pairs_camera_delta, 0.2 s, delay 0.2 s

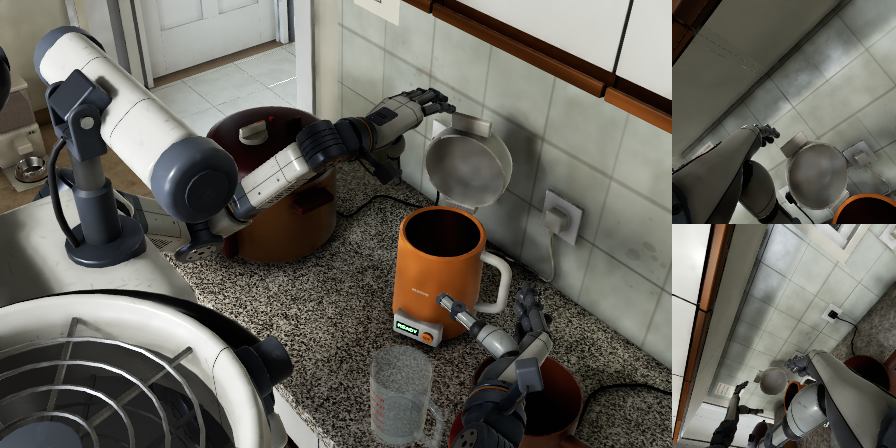R 182 88 937, -34 -67 66, 91 -5 41, 96, tips 15 -12 123, 21 106 124, 4 106 125, -13 107 122, -28 104 102. L 143 -129 1272, 48 31 82, -57 82 2, 96, tips 15 26 115, 21 -117 117, 4 -118 119, -13 -118 115, -28 -115 94. Camera 1081, 0 -78 -63

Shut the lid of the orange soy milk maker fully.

R: position x=+0 y=+0 z=+0 | L: position x=+44 y=-26 z=+33 rotation rx=+0.0 ry=-1.0 rz=-0.8 thumb thumb_x=+0 thumb_y=-12 thumb_z=+7 index index_x=+0 index_y=+12 index_z=+7 middle middle_x=+0 middle_y=+11 middle_z=+6 ring ring_x=+0 ring_y=+11 ring_z=+7 little little_x=+1 little_y=+10 little_z=+8
